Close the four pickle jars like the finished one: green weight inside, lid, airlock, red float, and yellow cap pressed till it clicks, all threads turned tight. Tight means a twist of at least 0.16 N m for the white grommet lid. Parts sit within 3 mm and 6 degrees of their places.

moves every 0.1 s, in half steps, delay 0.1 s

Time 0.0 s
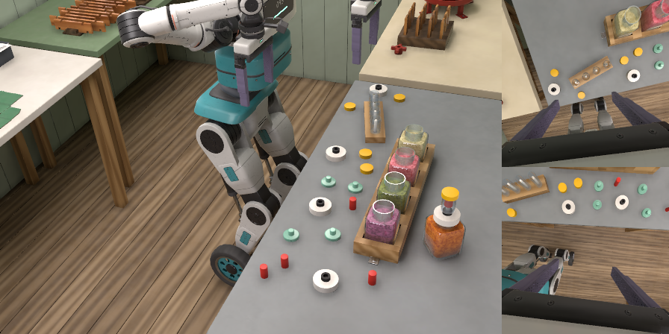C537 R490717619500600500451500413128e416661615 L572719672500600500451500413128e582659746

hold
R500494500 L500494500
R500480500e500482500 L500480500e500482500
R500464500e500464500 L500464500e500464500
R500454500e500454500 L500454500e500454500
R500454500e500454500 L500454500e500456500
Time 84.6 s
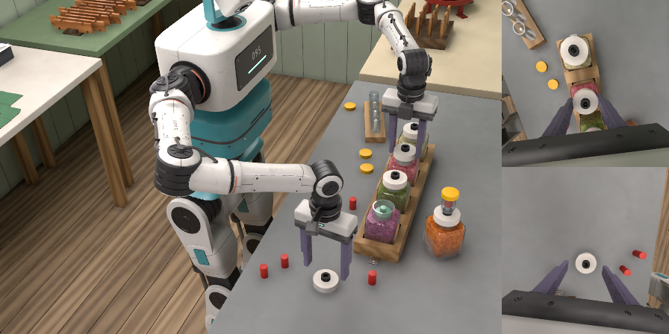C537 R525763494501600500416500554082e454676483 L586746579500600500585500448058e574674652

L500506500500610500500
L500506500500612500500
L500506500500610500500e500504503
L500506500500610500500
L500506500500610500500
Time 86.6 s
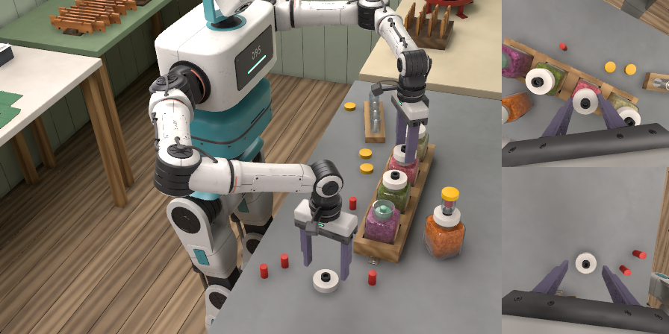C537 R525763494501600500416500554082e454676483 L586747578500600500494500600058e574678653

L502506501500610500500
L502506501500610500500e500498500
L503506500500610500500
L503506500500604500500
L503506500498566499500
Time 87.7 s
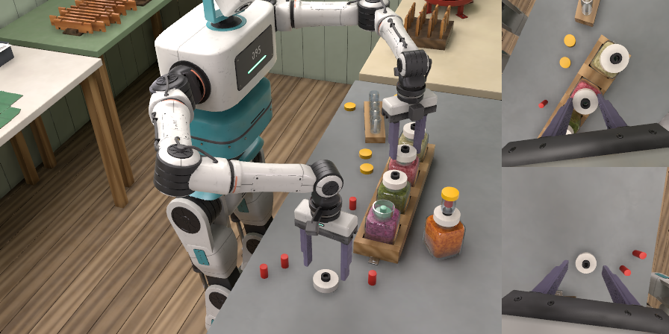C537 R525763494501600500416500554082e454676483 L586747579500600500596500530058e574679653

hold
hold
L501500498500500500510
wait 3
L500502500500496500500
L499502502500462500500
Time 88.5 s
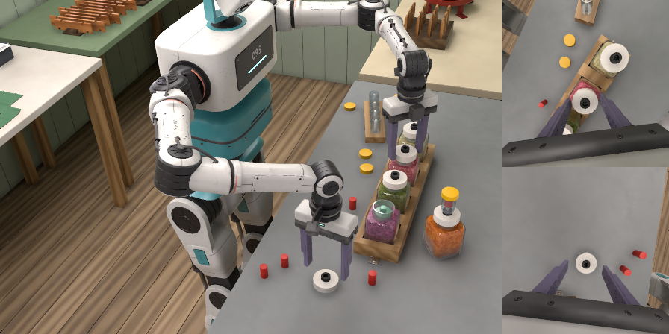C537 R525763494500600500416500554082e454676483 L586747578500600500596500530068e574679653

L500504503500418500500
L502502501500394500500e500496500
L500500500500390500500
L500498500500388500500
L500500500500388500500
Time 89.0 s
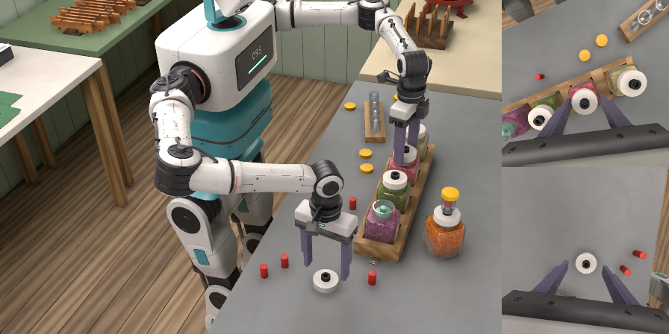C537 R525763494500600500416500554082e454676483 L586748579500600500552500585068e574679653

L500500500500388500500e500494497
L500500500500388500500
L500498500500388500500
L500500500500390500500
L500500500500390500500e500496497
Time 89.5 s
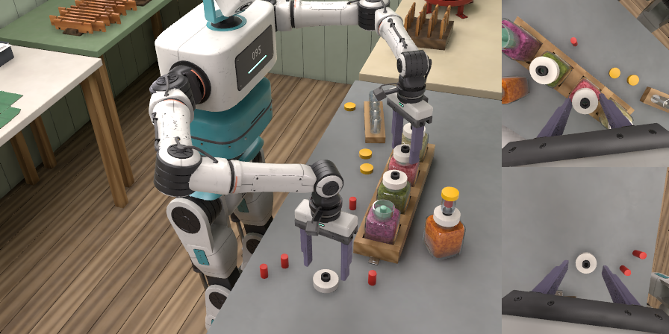C537 R525763494501600500416500554082e454676483 L586747579500600500443500582068e574679653

L500500500500388500500
L500498500500388500500e500494497
L500500500500388500500
L500500500500388500500
L498500499499388502500e500498500
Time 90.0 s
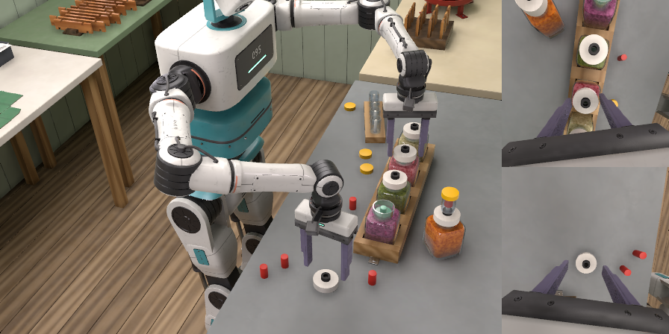C537 R525763494501600500416500554082e454676483 L586747579501600500400501491068e574678653

L498498499499388502500
L500498500500390500500e500492497
L502500501500390500500
L500500500500388500500
L500500500500388500500e500496497
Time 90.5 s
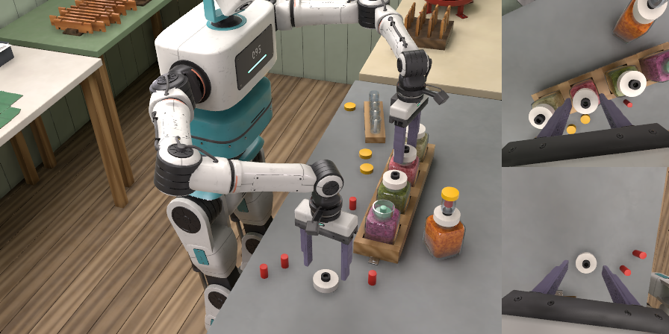C537 R525763494501600500416500554082e454675483 L586747578500600500449500414068e574677653

L500500500500392500460
L500500500500426500460
L500500500500470500460
L500498500500494500460
L500498500500504500490
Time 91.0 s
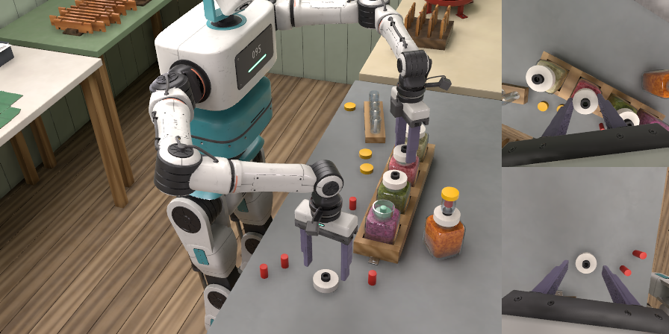C537 R525763494500600500416500554082e454675483 L586747578500600500522500402058e574676652

L500500500500538500490
L500500500500580500490e499496504
L500500500500604500500
L500500500500608500500
L500500500500608500500
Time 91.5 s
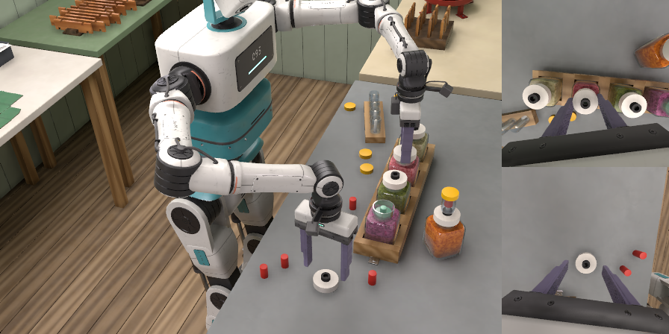C537 R525764494500600500416500554082e453676483 L586747578500600500473500404058e574676653

L500500500500610500500e500500503
L500500500500610500500
L502500501500608500500
L502500501500608500500e500500503
L500500500500610500500
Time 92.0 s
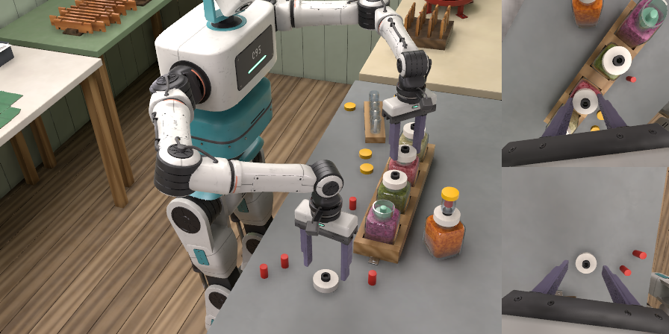C537 R525763494500600500416500554082e454676483 L586747578500600500404500473058e574678653

L500500500500610500500
L500500500500608500500
L500500500500608500500e500498497
L500500500500610500500
L500500500500610500500
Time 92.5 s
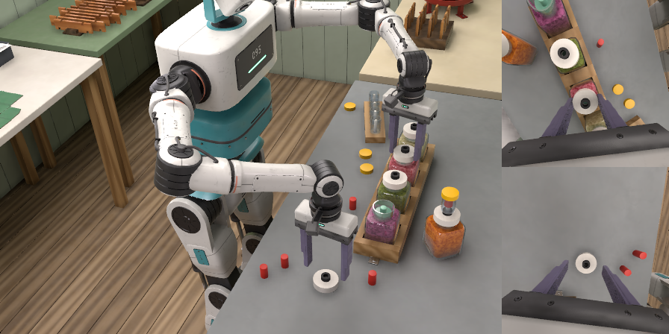C537 R525763494500600500416500554082e454676483 L586748579500600500427500569058e574678653

L500500500500606500500e500502500
L501500498500588500500
L501500498500566500500
L501500498500554500500
L500500500498552499500
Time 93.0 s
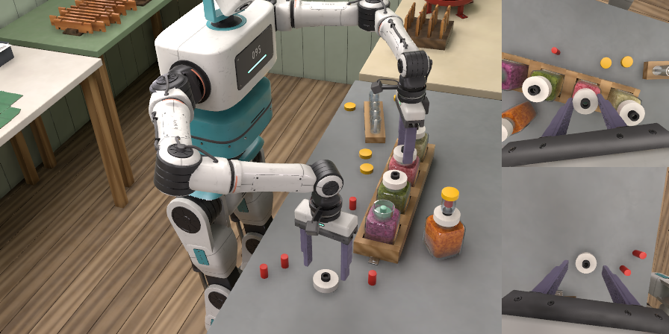C537 R525763494501600500416500554082e454676483 L586748579500600500505500600058e574679653

L500500500498552499500e500494503
L500500500500552500500
L500500500500552500500
L500500500500552500500
L499500502500490500500
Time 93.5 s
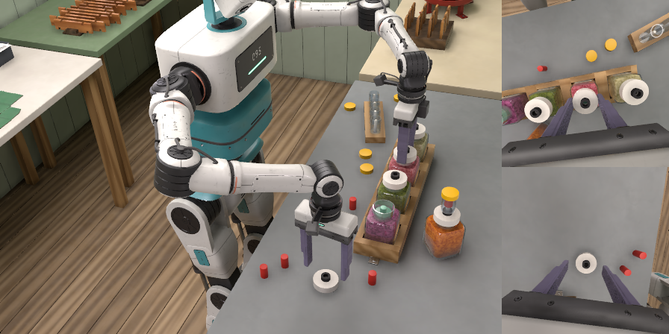C537 R526763494500600500416500554082e453676483 L586748578500600500552500585059e574679653

L499500502
hold
hold
hold
L499500502500516500500
L499500502500534500500
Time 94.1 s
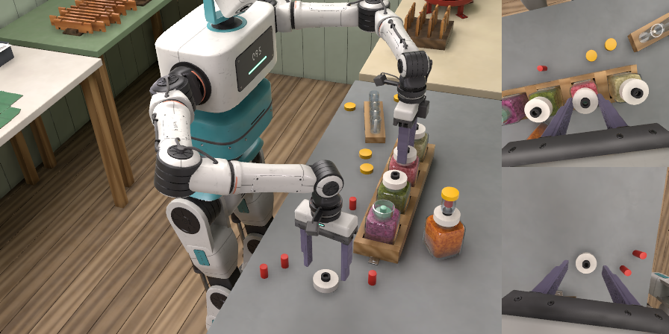C537 R525763494500600500416500554082e453676483 L586748578500600500545500589059e574679653

L500500500500540500500e500496497
L500500500500540500500
L499500502500530500500
hold
hold
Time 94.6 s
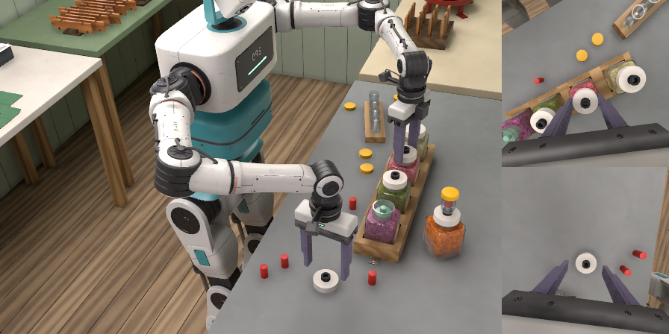C537 R525763494500600500416500554082e453676483 L586748578500600500568500573059e574679653

R499516502
R497532503
R497542503
R500544503
R502534501
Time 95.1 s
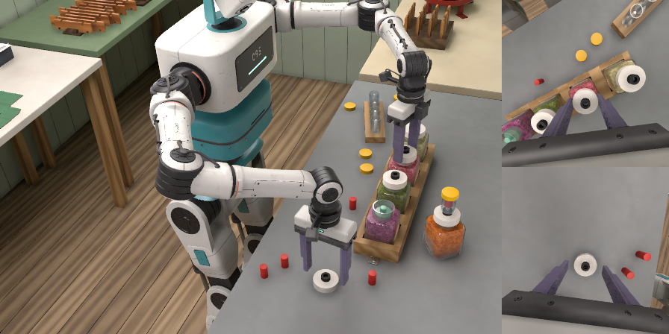C537 R525769495500600500416500554082e454679483 L586748579500600500569500573058e574679653

R500518500500500500460 L500500500500504500516
R500506497500500500460
R500502500500500500460
hold
R500500500500500500460
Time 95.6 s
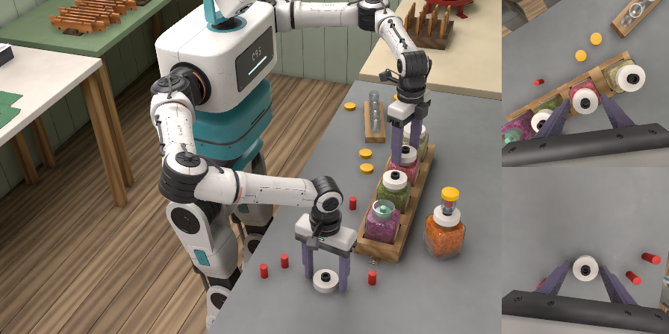C537 R525774495500600500416500554065e456681483 L586748579500600500570500572074e574679653

R500500500500500500490
R500496500500500500490 L500498500
R500482500500500500490 L500490500
R502464501500496500500 L500478500
R511450509502478501500 L500464500
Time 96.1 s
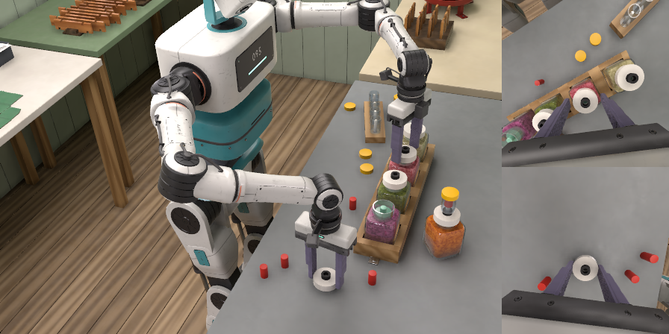C537 R525772495500600500415500553058e455680483 L586746578500600500570500571074e574679653

R521440521502454504500 L500458506500496500500
R535438533500430506500e546470511 L498466536500478500500
R547436541500416506500 L496482568500458500480
R550436546499410507500 L495492594500438500500e505490595
R552440547499408507500 L494500604500424503500e500494601
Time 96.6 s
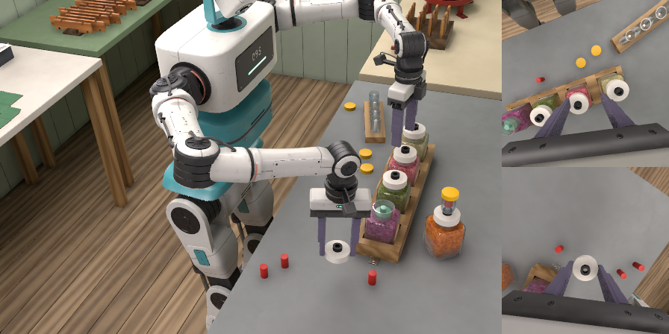C537 R535753504496600499401495490058e466672486 L585738592501600500546500589074e575674666

R553444546498408506500 L492504607500418503500e492500607
R556444546498408506500 L492506607502416501500e484502603
R557446547496408505500 L492506607502416501500e477504599
R559448548495408503500 L492506607502418501500e470508598
R563454549493408502500 L492508607502418501500e462510599
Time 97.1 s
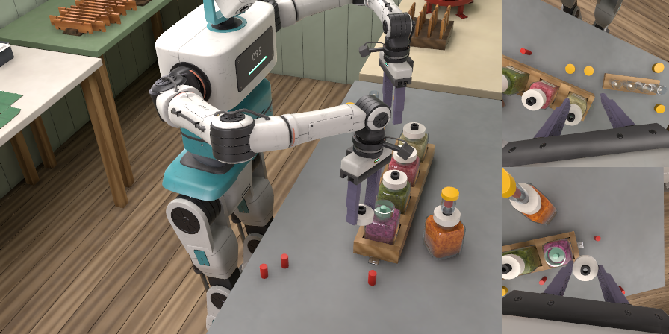C537 R549740515494599492437490423058e481667494 L583739618500600499478501597066e572675690

R563466549493410502500 L493510608502416501500e453508597
R554496542494424500500 L493510608502416501500e446510593
R539524531494442500500 L493512605502418501500e439512588
R521536516497466500500 L492516604502418501500
R507532504 L491520601502420501500
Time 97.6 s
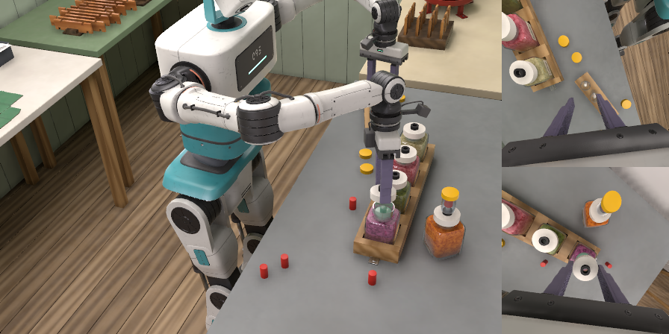C537 R562738527500599484501484401058e494665504 L581742647501600499415501553054e558678716

R500518500 L495530588502432501500
R498508499 L495538570502448501500
L497538540502470501500
R498500499 L499532513
L500518500
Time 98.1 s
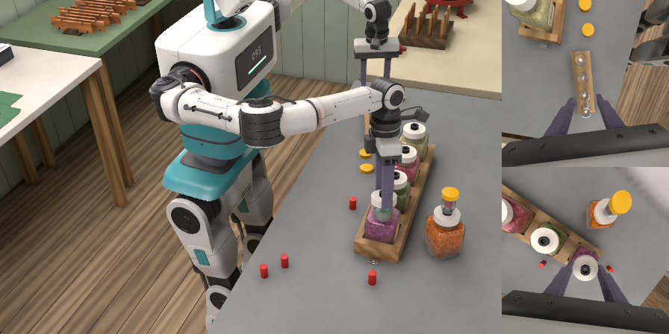C537 R563741527501599484503484401058e495667504 L580752665500600499400500507054e542681731

hold
hold
hold
R500510500
R500520500
R500518500
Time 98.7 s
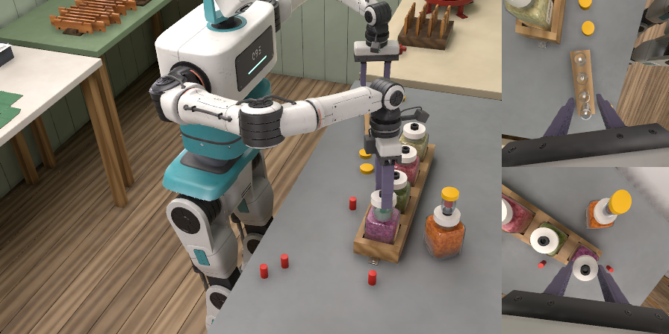C537 R563742527501599484503484401058e495667504 L580752665500600500400500508054e542681730

R501508498
R501502496
R498502493503500500500
R500502494511500499500
R500502497518500500500
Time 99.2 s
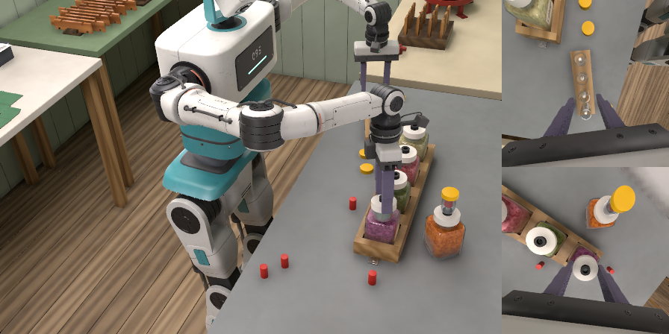C537 R563744526501599486503486401058e494669503 L580752665500600500400500508054e542681730

R500504497518500500500
R500504497516502500500
R500508500510510501500
R500512500503522500500
R500510500500542500500
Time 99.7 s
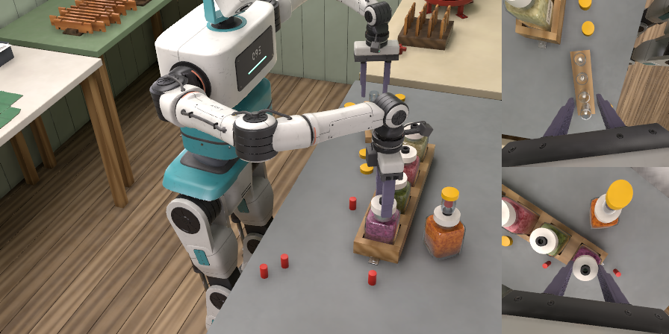C537 R563745526500600501500501400058e492672500 L580752665500600500400500508054e542681730

R500506500499562502500
R498504499500584500500
R498504499500600500500
R498506499502608501500e499490502
R498506499500610500500
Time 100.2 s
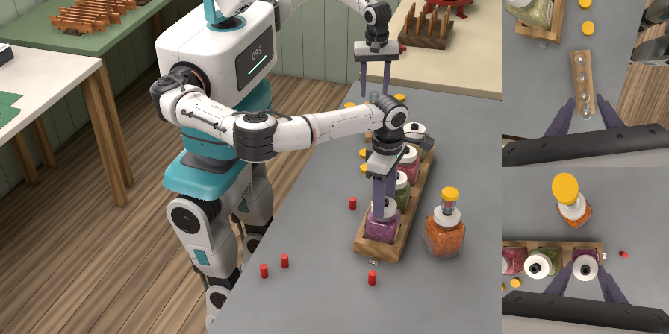C537 R563746526501600500432500427058e492671500 L580752665500600500400500508054e542681730

R498506499502610501500 L501500498
R498506499502610501500
R498506499500610500500
R498506499500608500500
R498506499500608500500e500488503
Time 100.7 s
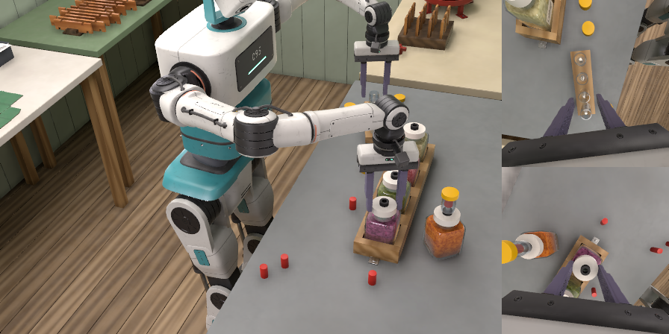C537 R563746526500600500401500510058e492670501 L580752665500600500400500508054e543682730

R497506497500610500500
R497506497500610500500
R497506497500610500500
R497506500502610501500
R497506500502610501500
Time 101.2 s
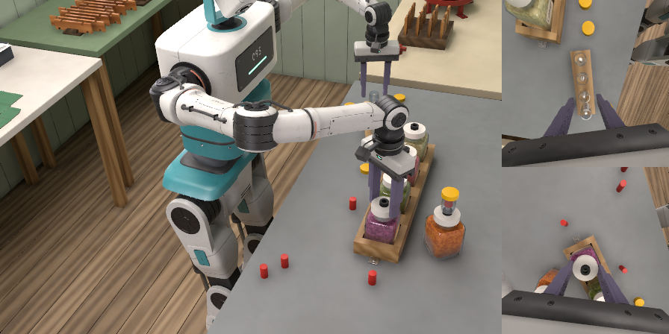C537 R563746526501600500457500590058e492667501 L580752665500600500400500508054e543682730

R497506500502610501500e502488504
R497506500502608501500
R497506500502608501500
R497506500502610501500
R497506500502610501500
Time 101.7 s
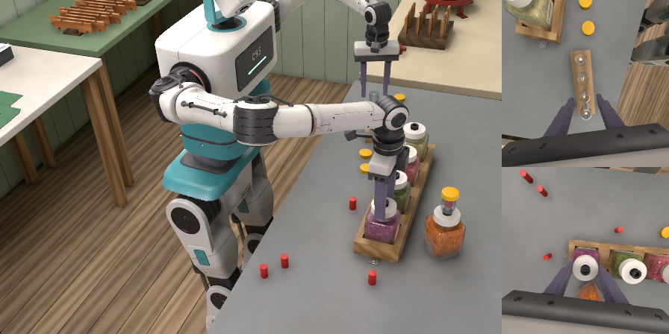C537 R563747525501600500554500584058e493664503 L580752665500600500400500508054e543682730

R497506500502610501500e500486506
R497506500502610501500
R497506500500610500500
R497506500500608500500
R497506500501608498500
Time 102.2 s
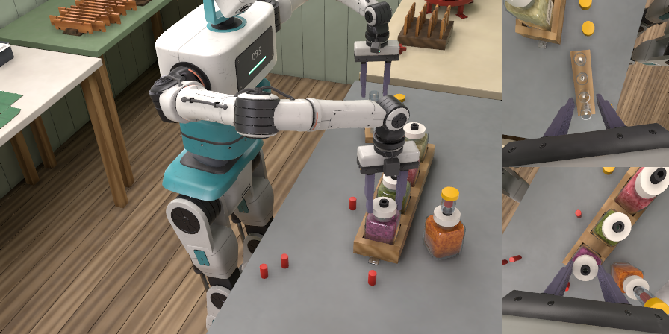C537 R563747526500600500600500497058e493661504 L580752665500600500400500508054e543682730

R497506500500610500500
R497506500500602500500e504480511
R498506499500564500500
R498506499500524500500
hold
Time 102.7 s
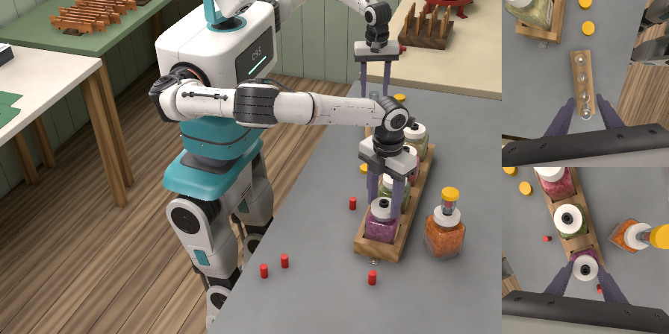C537 R563747526500600501562500421058e493657506 L580752665500600500400500508054e543682730

hold
R500500500
hold
hold
hold
R500500500500500500510
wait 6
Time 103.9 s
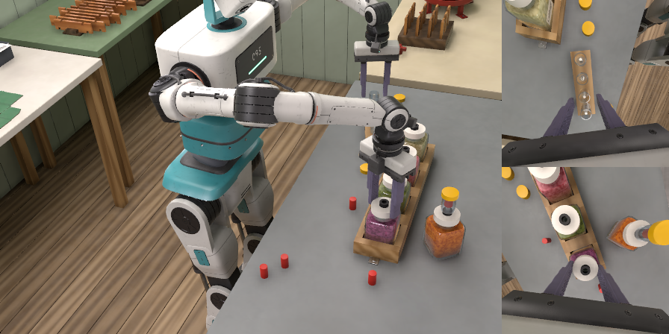C537 R563747526500600501560500420058e493657506 L580752665500600500400500508054e543682730

hold
R500500500500498500500
R500502500500464500500
R498504499500422500500
R498504499498400499500
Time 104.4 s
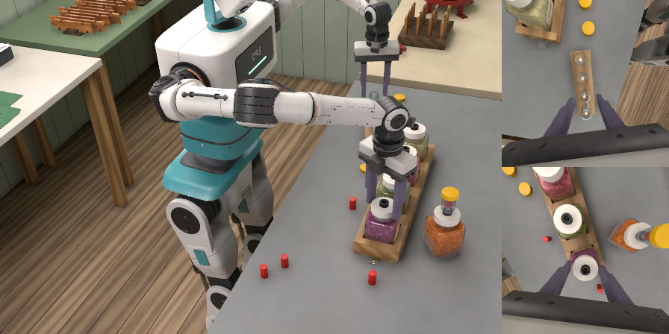C537 R563747526500600501568500427068e493657506 L580752665500600500400500508054e543682730

R499502502498394499500
R500500500500394500500
R501500498500394500500
R500500500500394500500
R500500500498394499500
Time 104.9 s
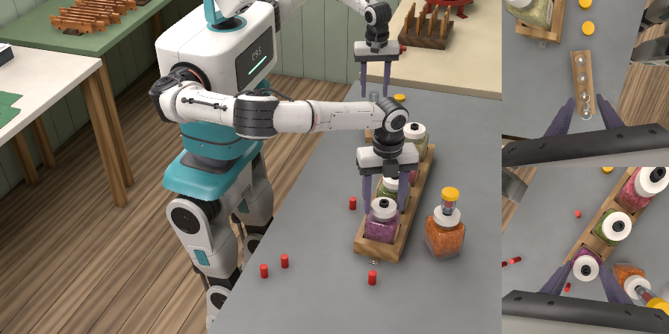C537 R563748525500600501599500515068e493662503 L580752665500600500400500508054e543682730

R500500500498394499500e500506497
R500500500500394500500
R500498500500394500500
R500500500500394500500
R500500500500394500500
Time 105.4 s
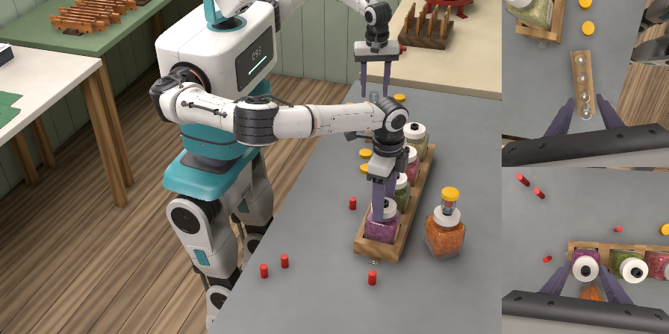C537 R563747525500600500531500595068e492666502 L580752665500600500400500508054e543682730

R500500500500394500500
R500500500500394500500
R500500500500394500500e498504499
R500500500500394500500
R502498501500394500500
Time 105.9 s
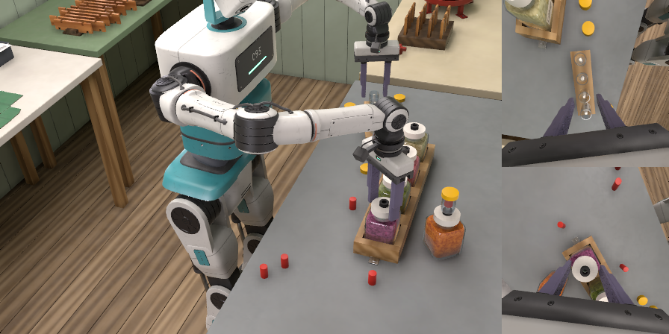C537 R562747525500600500445500583068e492668501 L580752665500600500400500508054e543682730

R500500500500394500500
R500500500500394500500
R500500500500394500500
R500498500500394500500e498502499
R500500500500394500500
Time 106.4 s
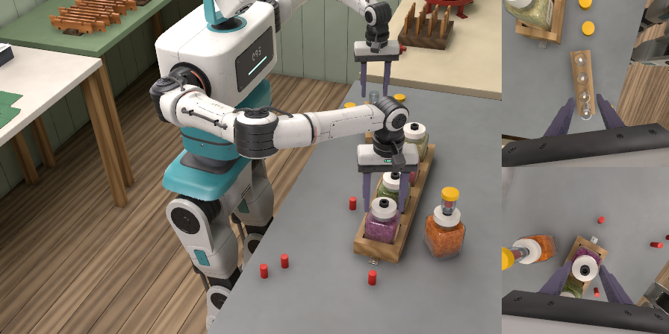C537 R563747526500600500400500498068e492671501 L580752665500600500400500508054e543682730

R500500500500398500460
R500500500500430500460
R498500499500472500460
hold
R498500499500500500490
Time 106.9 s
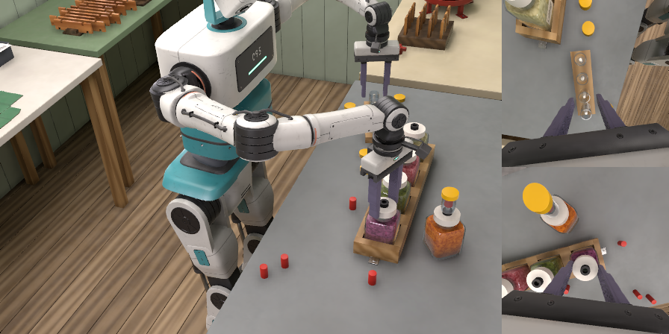C537 R563747526500600500426500433058e492672500 L580752665500600500400500508054e543682730

R498500499500500500490
R498500499500504500490
R498500499500540500500
R498502499500586500500
R498502499500610500500e505488504
R498502499500616500500
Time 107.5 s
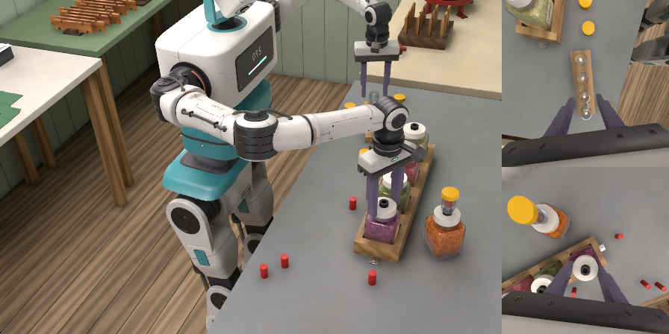C537 R563747526500600500405500468058e492670501 L580752665500600500400500508054e543681730

R498502499500616500500
R498502499500616500500
R498502499500618500500
R498502499500618500500e502488504
R498502499500616500500
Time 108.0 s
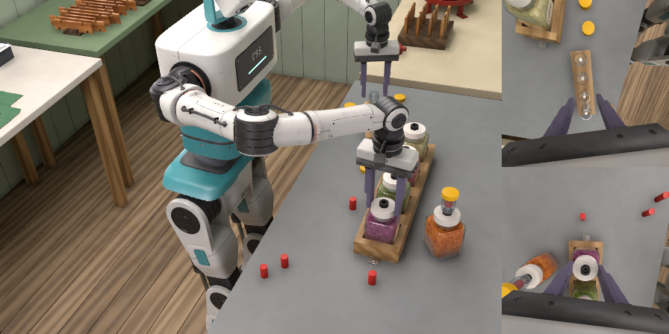C537 R563747526500600500420500560058e492669501 L580753665500600500400500508054e543681730

R498502499500616500500
R498502499500616500500
R498502499500618500500e503486505
R497502500500618500500
R497502500500616500500
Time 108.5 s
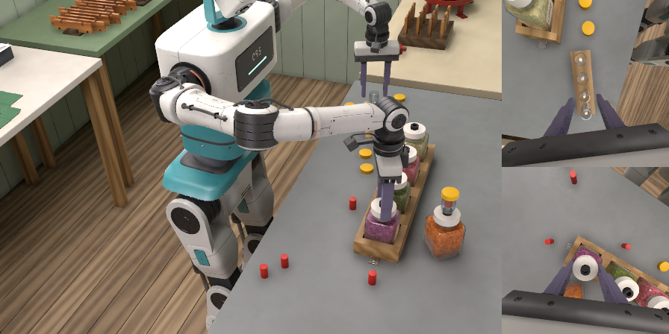C537 R563747526500600500527500596058e493665502 L580752665500600500400500508054e543682730

R498502499500616500500
R498502499502614501500
R498502499500594500500e500484506
R497502500500568500500
R499502502500556500500
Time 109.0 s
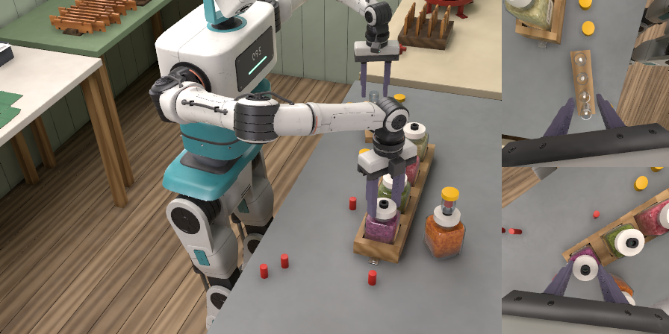C537 R563748526500600500594500533058e493662504 L580752665500600500400500508054e543681730

R500502500500552500500
R500502500500552500500
R498502499500552500500
R498500499500542500500
R500500500500484500500
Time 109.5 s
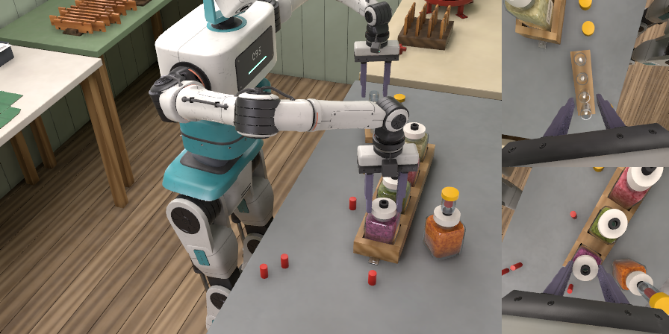C537 R563748526500600500600500492059e493661504 L580752665500600500400500508054e543681730

hold
hold
hold
hold
R500500500500516500500
R500500500500532500500
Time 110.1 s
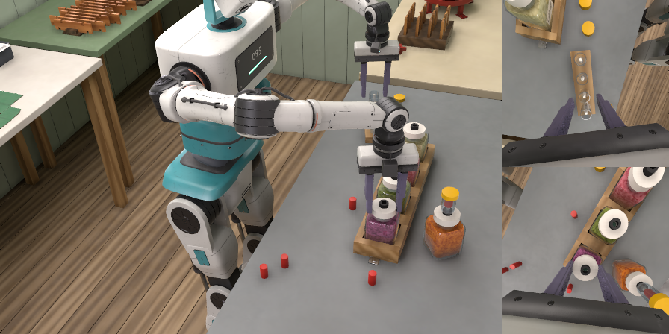C537 R563748526500600500600500498058e493661504 L580752665500600500400500508054e543681730

R500500500500540500500
R500500500500540500500
R500500500500528500500
R500500497500518500500
hold
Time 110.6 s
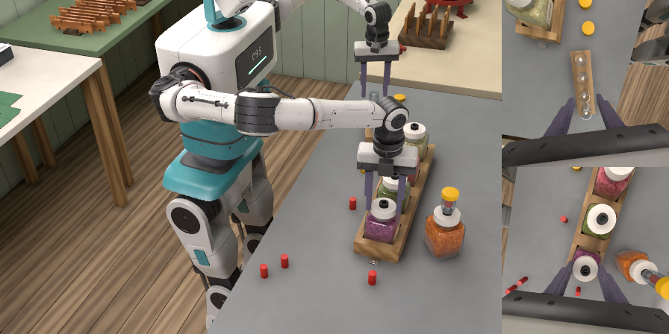C537 R563748526500600500596500473058e493661505 L580752665500600500400500508054e543681730

hold
L503522500
L503544500
L503558500
L500560500
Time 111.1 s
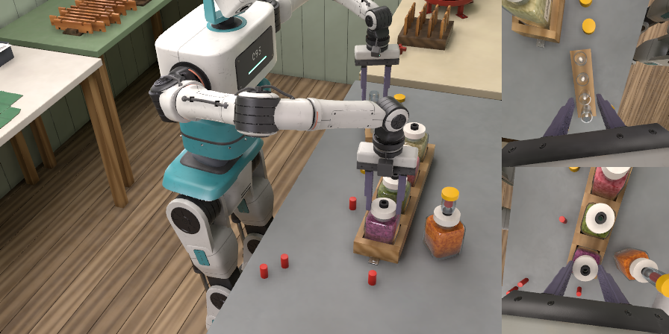C537 R563748526500600500596500471058e493661504 L580757665500600500400500508054e543682730

L500544500
L500522500
hold
hold
R498500499500508500516 L500500500500500500460
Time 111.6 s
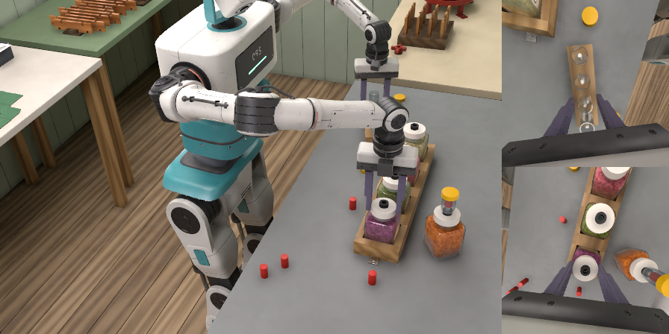C537 R563748526500600500596500471058e493661504 L580767665500600500400500508054e544683729

L500500500500500500460
L500500500500500500460
hold
L498500499500500500460
R502500501 L500500500500500500490
R502498501 L500496500500500500490
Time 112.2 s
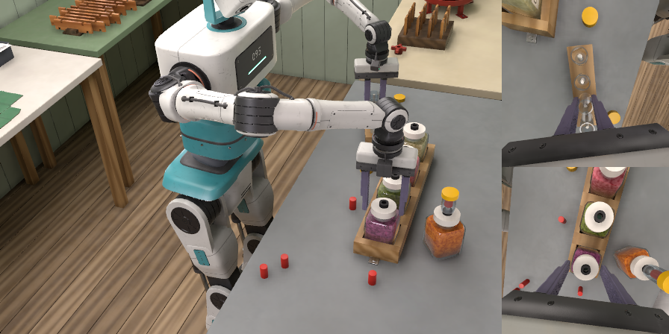C537 R562748525500600500595500468074e493660504 L580767665500600500400500508031e544683729

R502490501 L500474500500500500490
R500478500 L500450497
R500464500 L501430493
R496456505500498500500 L500418484
R481454525500492500500 L502414464
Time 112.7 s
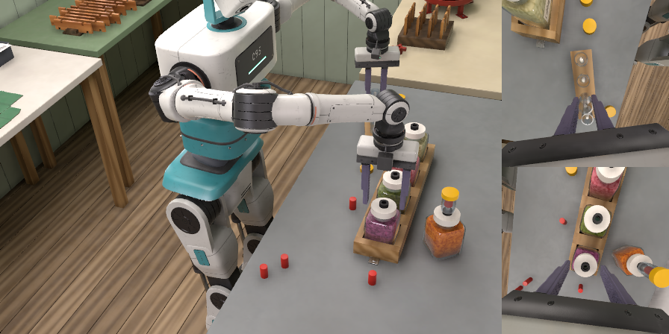C537 R563742526500600500595500468074e492658505 L580755664500600500400500508031e543682730

R461456548500488500480 L505418443
R445460566500482500500 L505430425e560478443
R437464575502476501500 L505444412e566472430
R435466578500474503500 L506458402
R433468580500476503500e484464510 L506468396
